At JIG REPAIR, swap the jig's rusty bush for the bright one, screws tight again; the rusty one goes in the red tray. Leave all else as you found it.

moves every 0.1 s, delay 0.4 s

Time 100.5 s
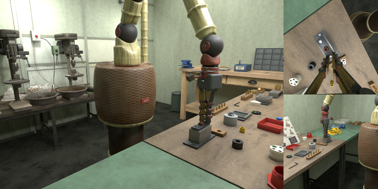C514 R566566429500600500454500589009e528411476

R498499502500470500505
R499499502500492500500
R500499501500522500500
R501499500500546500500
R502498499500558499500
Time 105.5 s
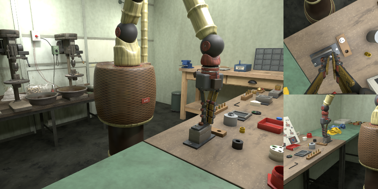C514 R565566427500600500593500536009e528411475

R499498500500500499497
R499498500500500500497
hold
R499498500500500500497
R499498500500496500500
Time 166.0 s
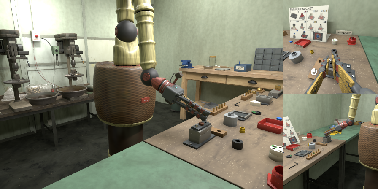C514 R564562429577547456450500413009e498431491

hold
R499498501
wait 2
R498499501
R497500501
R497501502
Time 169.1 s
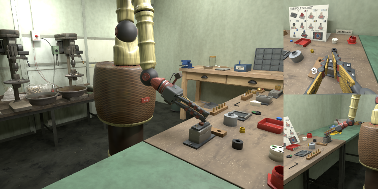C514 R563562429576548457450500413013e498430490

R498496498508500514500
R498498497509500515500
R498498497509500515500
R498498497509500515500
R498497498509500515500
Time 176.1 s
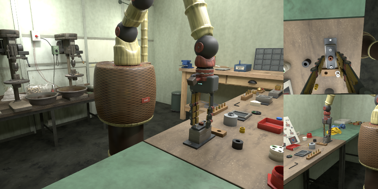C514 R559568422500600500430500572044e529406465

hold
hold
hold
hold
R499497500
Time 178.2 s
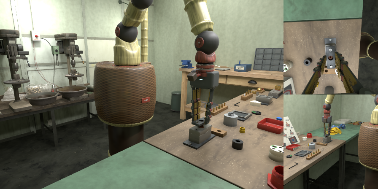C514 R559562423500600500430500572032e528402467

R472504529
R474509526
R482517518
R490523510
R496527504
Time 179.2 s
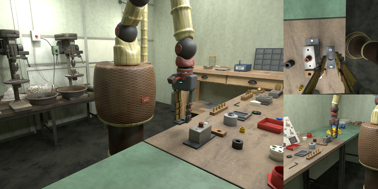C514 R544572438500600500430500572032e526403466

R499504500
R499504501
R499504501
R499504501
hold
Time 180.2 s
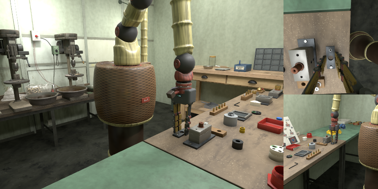C514 R544582438500600500430500572032e529412461

R499498501
hold
hold
hold
R499497501500500500505
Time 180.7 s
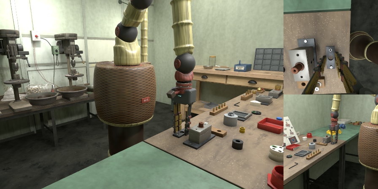C514 R544582438500600500431500572032e529412461

R499489501
R499480500
R499471500
R499467501
R499465501
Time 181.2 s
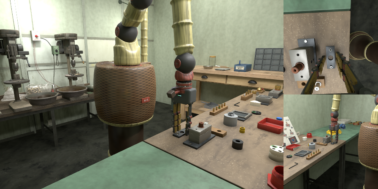C514 R544581438500600500431500572040e529411461

R500467499
R505471494
R512476488500500500486
R521486478
R528495471
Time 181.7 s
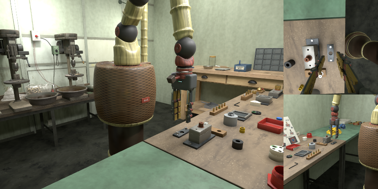C514 R544566438500600500431500572044e524400468

R527500472
R521502477500500500500
R511508487
R504515496
R500515500
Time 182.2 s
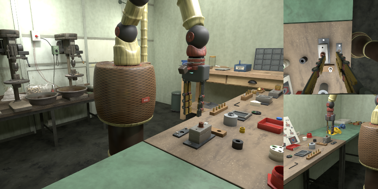C514 R554558427500600500431500572035e524397471

R499511500
R499508500
R499508501
hold
R499500501
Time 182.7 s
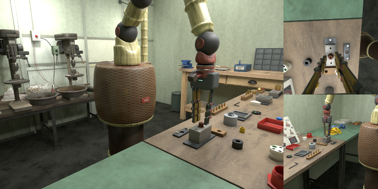C514 R559564422500600500431499572030e528404466

hold
R499499501500500500478
hold
hold
hold
hold
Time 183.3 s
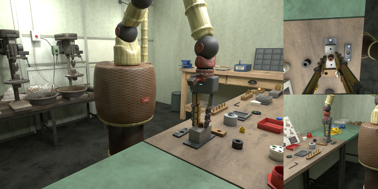C514 R559568422500600500431500572030e529407465

hold
hold
hold
hold
hold
hold
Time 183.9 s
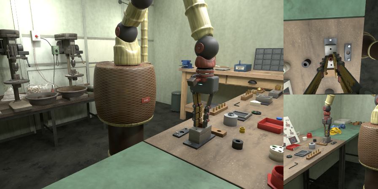C514 R559568422500600500431500572017e530407465

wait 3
R498498501
hold
hold
R498496501
R498494501
R498492501
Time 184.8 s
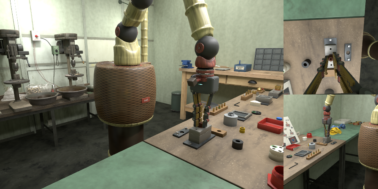C514 R559568422500600500431500572016e529407465

R498490501
R498488500
R499487500
R499485500
R499483500
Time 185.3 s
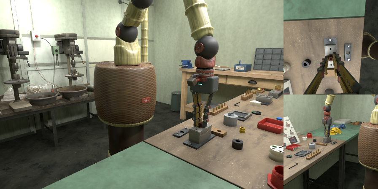C514 R559567422500600500431500572016e529406465

R499481500
R499481500
R500482500
R500482500
R500488500
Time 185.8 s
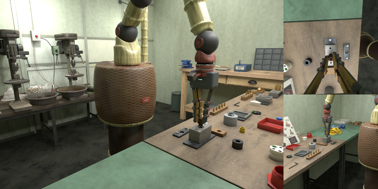C514 R559562423500600500431500572016e528403467

hold
hold
R499498500
R500498501
R508498503
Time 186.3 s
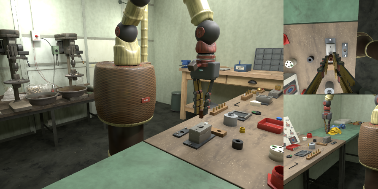C514 R559555423500600500431500572016e525398471

R519498507
R533497511
R544497514
R550497516
R551497517500500499500
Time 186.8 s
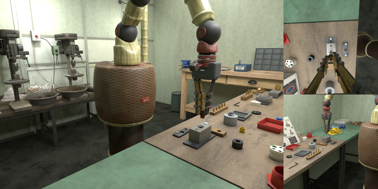C514 R563555423500600500431500572016e528399472

R551497517
R551497516
R551497516
R551497516
R551497516
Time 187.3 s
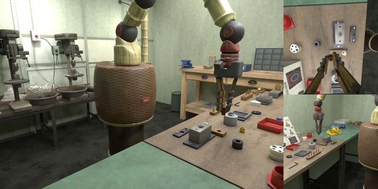C514 R586554431499600500431499572016e538402477

R551497516
R551496516
R551496516
R551497516
R549499515
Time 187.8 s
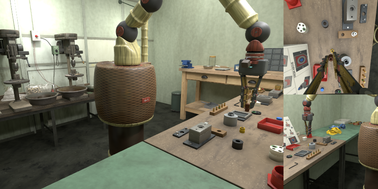C514 R617554440499600500431499572016e555412484

R540506513
R529513510
R515518505
R505516502
R498510500
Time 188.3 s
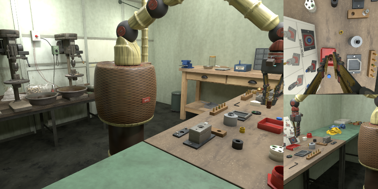C514 R644555448499600500431499572016e568425490

hold
R498498500
hold
R499500501
R499507500
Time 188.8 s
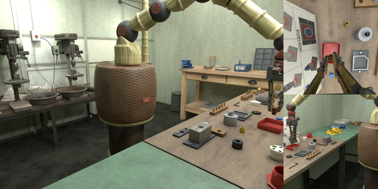C514 R648562449500600500431500572016e571432490

R499515500
R498521500
R498521500
R498519500
R499515500
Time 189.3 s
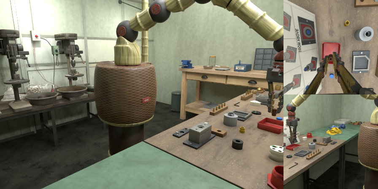C514 R649564449500600500431500572016e572433490

R498510501
R498506501
R499503500
R498503500
R498501500
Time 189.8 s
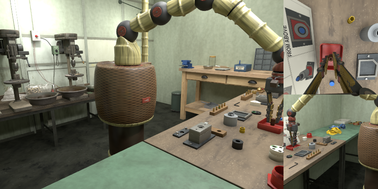C514 R649576449500600500431500572016e574441488

hold
hold
hold
R499499501500500500510
R499498501500500500509
hold
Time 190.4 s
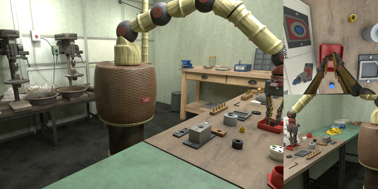C514 R649578449500600500431500572016e575443488

hold
R498498500
R498498500
R498496500500500499507
R498488500
R499478500
R499470500
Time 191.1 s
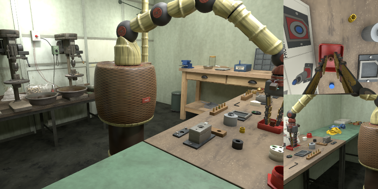C514 R649578449500600500431500572025e575443488

R498467501
R497465501
R493467500
R481476500
R469486500
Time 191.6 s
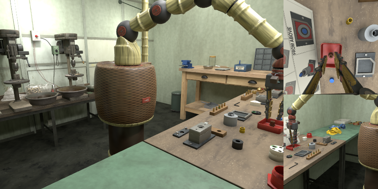C514 R649569449501600500431500572029e573437489

R456494500
R449497499
R445500499
R444500499500500501500
R444500500
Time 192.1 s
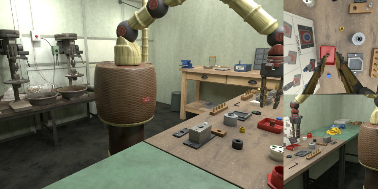C514 R640557449501600500431501572032e567424490

R445500500
R445500500
R444500499
R444500499
R447500499
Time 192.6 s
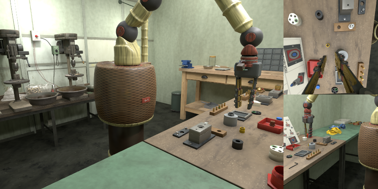C514 R611558449501600500431501572032e554409488

R454504500
R464508500
R479513500
R491515500
R496511500
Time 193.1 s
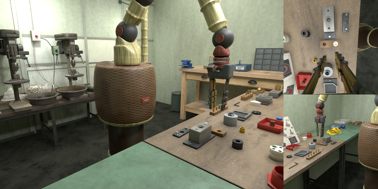C514 R582559449501600500431501572032e541400485

hold
hold
R498497501
hold
hold
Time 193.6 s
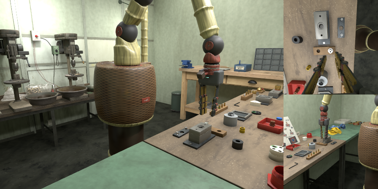C514 R575566448500600500431500572032e540402481

R496506496
R493514493
R492518493
R495516495
R497513498
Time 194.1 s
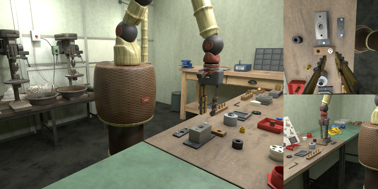C514 R574565448500600500431500572032e540402481

R498510501
R499508501
R499507500
R499504499
hold
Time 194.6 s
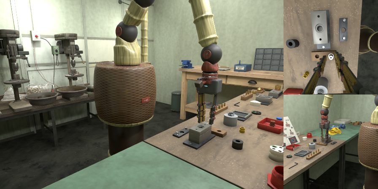C514 R572575446500600500431500572032e542409476

hold
R499498501500500500476
R499498501
hold
hold
hold
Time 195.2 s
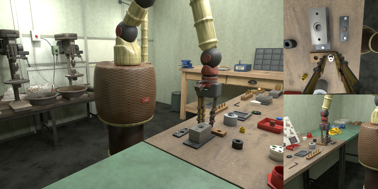C514 R572577446500600500431500572032e543411475

hold
hold
hold
hold
hold
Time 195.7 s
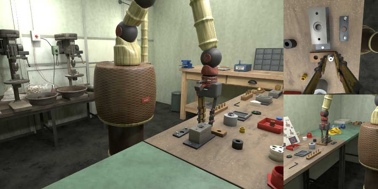C514 R572577446500600500431500572024e543411475

hold
hold
R498493500
R498487500
R499481500
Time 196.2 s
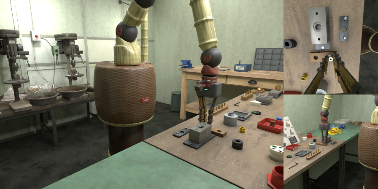C514 R572577446500600500431500572016e543411475

R499478500
R498469500
R497463498
R494466491
R488476482
R482487469
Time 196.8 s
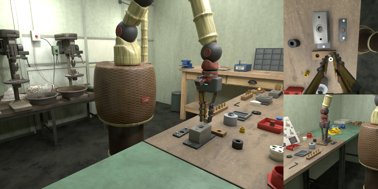C514 R572571446500600500431500572016e540406477

R477495460
R476500460
R479501466
R486504478
R491507488
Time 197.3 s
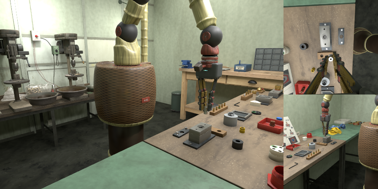C514 R567557436500600500431500572016e530399476

R496510495
R498511499
R499507500
hold
hold
